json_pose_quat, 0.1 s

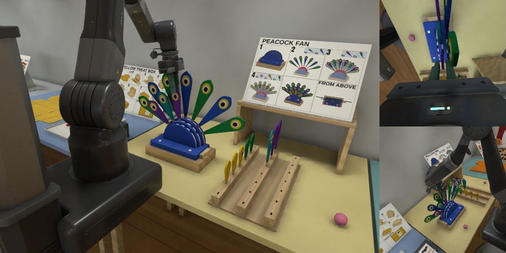R 498 63 288, 0 -18 -98, 100 0 0, 15. Base. Camera -319 -504 557, 79 47 -40, 53 -85 3
{"arm": {"position": [0.498, 0.063, 0.288], "rotation": [0.064, 0.703, 0.705, -0.063], "gripper": 0.015}, "base": [0.000, 0.000, 0.000]}

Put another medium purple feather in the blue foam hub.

{"arm": {"position": [0.497, 0.064, 0.294], "rotation": [0.064, 0.703, 0.705, -0.062]}}
